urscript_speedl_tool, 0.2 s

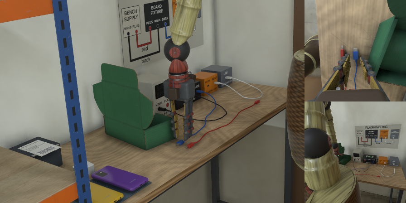R 57 577 1444, 1 100 1, -84 0 53, 30. Camera 617, -2 31 95, 100 7 0

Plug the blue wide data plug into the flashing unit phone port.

speedl(in_tool([0.006, -0.002, 0.022, 0.00, 0.00, 0.00]), a=5)
rq_move(197)
